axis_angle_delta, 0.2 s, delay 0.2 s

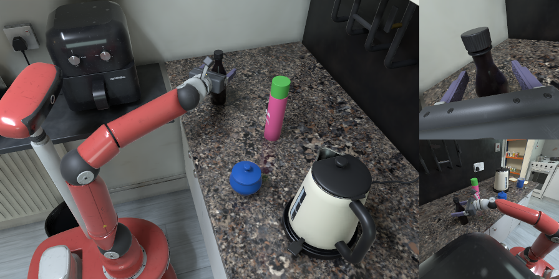R 522 300 1036, 67 73 -15, 74 -68 0, 84. Camera 259 -597 1660, 16 67 -72, 97 -25 -1

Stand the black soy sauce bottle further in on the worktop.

position: 0.1 0.0 -3.7; rotation: 0.59 -0.80 -0.03 1.2; gripper: 4.4
